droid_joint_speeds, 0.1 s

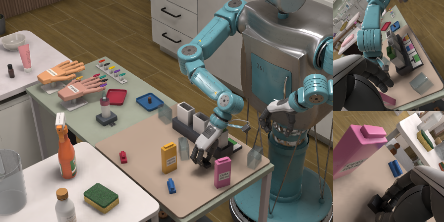R joints 90 -6 -92 76 41 -89 83, 559 77 49, -1 -13 -99, 100 -2 -1, 17, tips 15 32 124, 21 64 125, 4 64 125. L joints 104 79 -76 119 117 -71 -33, 424 269 219, 0 0 -100, -29 96 0, 46, tips 15 -16 124, 21 -77 125, 4 -77 126. Torso joints 200. Base. Camera 1556 1146 1279, -51 -64 -57, -77 63 -3

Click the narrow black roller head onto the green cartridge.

[0.27, 0.11, 0.37, 0.29, 0.34, -0.35, -0.22, 0.98, 0.000, 0.000, 0.000, 0.000, 0.000, 0.000, 0.000, 0.000, 0.000, 0.00, 0.00, 0.00, 0.00, 0.00, 0.00, 0.00, 0.53, 0.000, 0.000, 0.000, 0.000, 0.000, 0.000, 0.000, 0.000, 0.000, 0.000, 0.000, 0.000, 0.00]
